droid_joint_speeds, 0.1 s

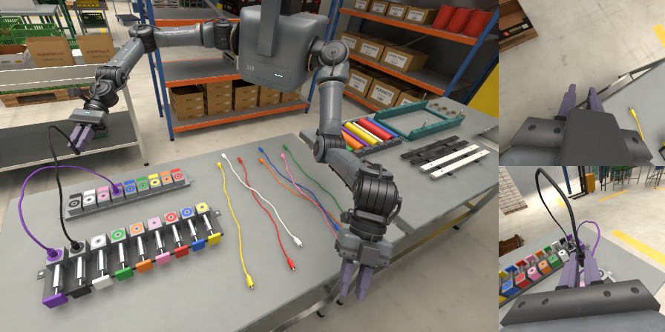R joints 85 54 -99 84 -8 -4 -91, 752 -270 233, 83 41 -36, 45 -89 1, 14. L joints 41 18 25 72 -27 -80 14, 684 543 168, 56 18 -81, 31 -95 0, 24. Torso joints 448. Base. Camera 992 432 678, -67 -35 -65, -51 86 7

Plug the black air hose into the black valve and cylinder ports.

[-0.47, -0.43, 0.00, -0.74, 0.49, -0.08, -0.01, 1.00, 0.00, 0.00, 0.00, 0.00, 0.00, 0.00, 0.00, 0.74, 0.000, 0.000, 0.000, 0.00]
